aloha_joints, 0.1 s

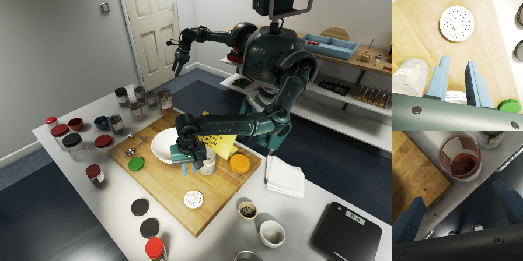R joints 77 62 -62 125 71 -90 -116, 459 -243 261, 47 4 -88, -7 -99 -8, 89. L joints 82 42 -64 51 72 -101 86, 591 411 207, 2 -1 -100, 98 -17 2, 21. Torso joints 486. Base. Camera 702 859 809, -23 -71 -67, -94 34 -4
[1.428, 0.729, -1.114, 0.885, 1.262, -1.758, 1.496, 0.19, 1.336, 1.087, -1.083, 2.180, 1.238, -1.577, -2.032, 0.81, 0.486, 0.000, 0.000, 0.000]

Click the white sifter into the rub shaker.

[1.429, 0.726, -1.115, 0.882, 1.261, -1.757, 1.496, 0.19, 1.335, 1.087, -1.083, 2.177, 1.238, -1.575, -2.034, 0.81, 0.486, -0.005, 0.016, -0.025]
